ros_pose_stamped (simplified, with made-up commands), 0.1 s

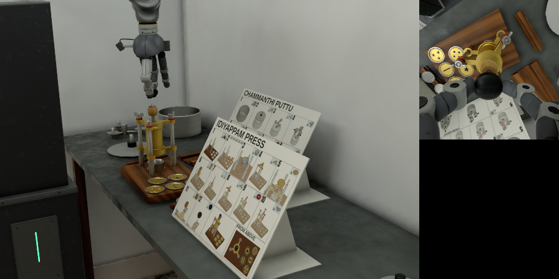R 162 -442 1076, 0 0 -100, 85 -53 0, 32, tips 0 -30 175, 30 94 177, 0 25 178, -30 103 173. Base. Camera -1524 175 1437, 86 -42 -29, -44 -90 -3
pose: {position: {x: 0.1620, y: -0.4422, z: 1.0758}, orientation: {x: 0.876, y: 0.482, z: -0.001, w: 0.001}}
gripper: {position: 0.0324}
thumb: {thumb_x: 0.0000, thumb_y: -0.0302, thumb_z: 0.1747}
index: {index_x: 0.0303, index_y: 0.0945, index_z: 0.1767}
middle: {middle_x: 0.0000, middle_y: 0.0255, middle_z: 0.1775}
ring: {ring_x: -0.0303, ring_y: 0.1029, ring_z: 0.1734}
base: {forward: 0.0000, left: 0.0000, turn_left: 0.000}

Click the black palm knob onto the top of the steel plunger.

pose: {position: {x: 0.1632, y: -0.4430, z: 1.0677}, orientation: {x: 0.876, y: 0.482, z: -0.001, w: 0.001}}
gripper: {position: 0.0173}
thumb: {thumb_x: 0.0000, thumb_y: 0.0018, thumb_z: 0.1618}
index: {index_x: 0.0303, index_y: 0.0944, index_z: 0.1767}
middle: {middle_x: 0.0000, middle_y: -0.0215, middle_z: 0.1515}
ring: {ring_x: -0.0303, ring_y: 0.1085, ring_z: 0.1694}
